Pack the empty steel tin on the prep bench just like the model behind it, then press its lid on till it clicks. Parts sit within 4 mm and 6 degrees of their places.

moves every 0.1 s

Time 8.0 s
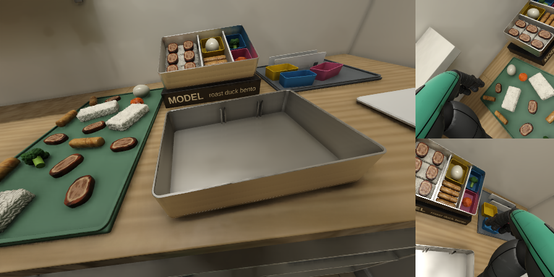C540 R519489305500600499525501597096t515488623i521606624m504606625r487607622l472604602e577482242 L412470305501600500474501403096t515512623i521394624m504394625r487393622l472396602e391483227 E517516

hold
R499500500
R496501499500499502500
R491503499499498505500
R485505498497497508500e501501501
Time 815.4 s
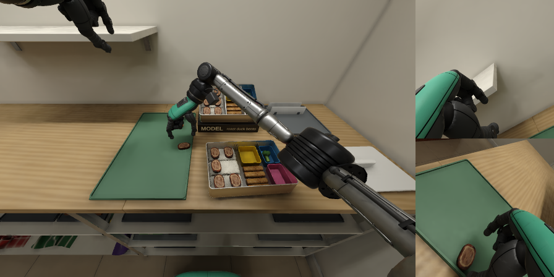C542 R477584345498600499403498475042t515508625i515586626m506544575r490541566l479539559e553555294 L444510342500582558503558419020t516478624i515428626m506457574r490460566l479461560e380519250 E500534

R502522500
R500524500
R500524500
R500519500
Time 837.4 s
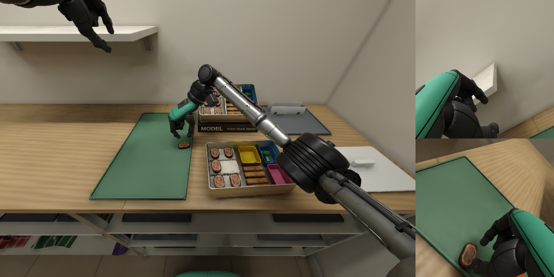C542 R477584345499600499402499478012t516527625i516564625m507544574r490540566l479539559e552557293 L444510342500582558503558419020t516478624i515428626m506457574r490460566l479461560e380519250 E500534

R500486499t500500499i500501500
R498489499500500499500t499493500i499509500
R496495500500499499500t499486500i499515500
R496500501t500483500i500518500
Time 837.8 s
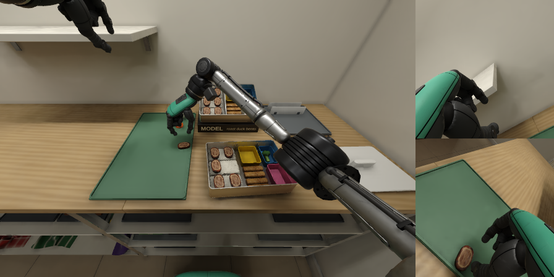C542 R476580345500600499403499477024t515520625i515574625m507544575r490540566l479539559e551555294 L444510342500582558503558419020t516478624i515428626m506457574r490460566l479461560e380519250 E500534

R498501501500499500500t500486500i500514500
R500500500
hold
hold
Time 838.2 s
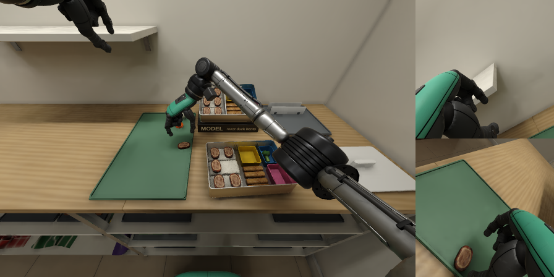C542 R476580345500600499403499477041t515508625i515585625m506544575r490540566l479539559e550555294 L444510342500582558503558419020t516478624i515428626m506457574r490460566l479461560e380519250 E500534

hold
R502506500500501501500
R504513500500501502500
R504520500
R502522500
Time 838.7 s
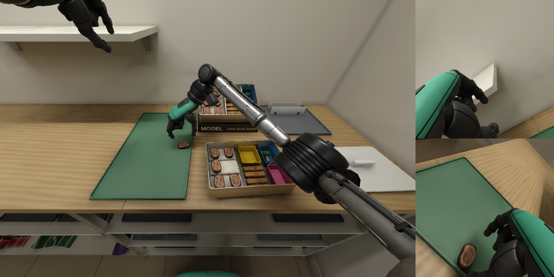C542 R477585346498600499403498478041t515508625i515585625m506544575r490540566l479539559e552558293 L444510342500582558503558419020t516478624i515428626m506457574r490460566l479461560e380519250 E500534

R500524499
R500523499
R500518500
R500513500
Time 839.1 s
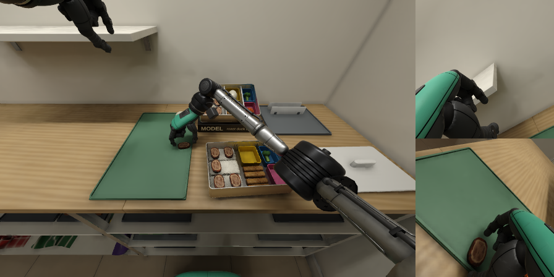C542 R477594345498600499403498478041t515508625i515585625m506544575r490540566l479539559e552562292 L444510342500582558503558419020t516478624i515428626m506457574r490460566l479461560e380519250 E500534

hold
R500502500
hold
Ri500501500
hold
R500500500
Rt500502500i500497500
Rt500504500i500495500
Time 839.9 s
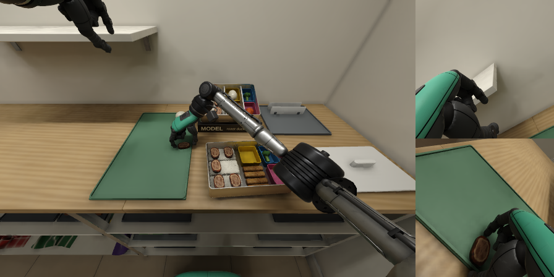C542 R477596345498600499403497478040t515509625i515585625m506544575r490540566l479539559e552563292 L444510342500582558503558419020t516478624i515428626m506457574r490460566l479461560e380519250 E500534

hold
Rt500504500i500495500
Rt500503500i500495500
Rt500499500i500495500
Rt500498500i500495500
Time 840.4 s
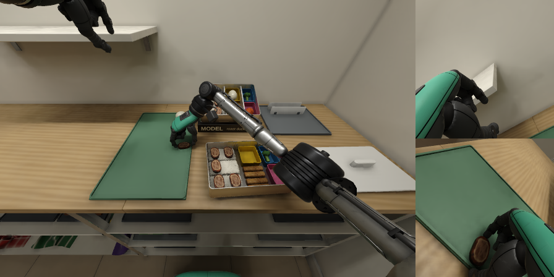C542 R477596346498600499403497478036t515511625i515580625m506544575r490540566l479539559e552563292 L444510342500582558503558419020t516478624i515428626m506457574r490460566l479461560e380519250 E500534

Ri500495500
Ri500495500
Ri500495500
R501500500i500494500
Rt500502500i501497500m500500499
Rm500500498r500500499l500500499
hold
Rm500500498r500500498l500501498
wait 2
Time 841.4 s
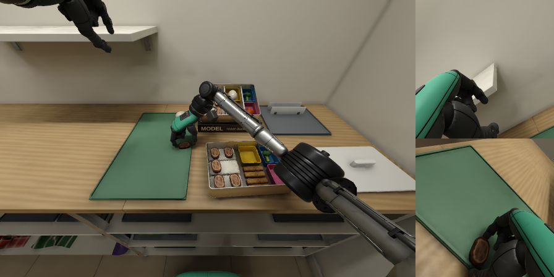C542 R477596346498600499403497478034t515512625i515578626m507544572r490540564l479540557e552563292 L444510342500582558503558419020t516478624i515428626m506457574r490460566l479461560e380519250 E500534

hold
R500494500
R500488500
R500479500t500501500
R500473499500500499500t500502500i500497500
